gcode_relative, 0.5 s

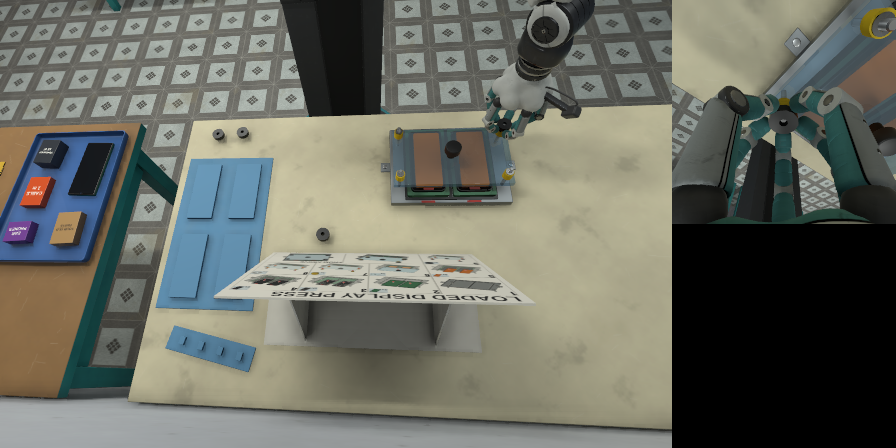R 419 394 82, 0 0 -100, -20 -98 0, 26, tips 0 -22 146, 21 -7 147, 13 16 146, -13 17 146, -20 -7 147. Base. Camera 930 109 739, -39 -10 -92, -3 99 -10

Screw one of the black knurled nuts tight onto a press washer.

G91 G1 X0.5 Y0.7 Z-0.2 A-0.1 B0.1 C55.0 S34.3
M100 (thumb) 0.0 -4.4 -0.5
M100 (index) 3.6 -1.3 -0.2
M100 (middle) 2.0 4.0 -0.6
M100 (ring) -3.5 3.5 -0.5
M100 (little) -3.7 -1.0 -0.3
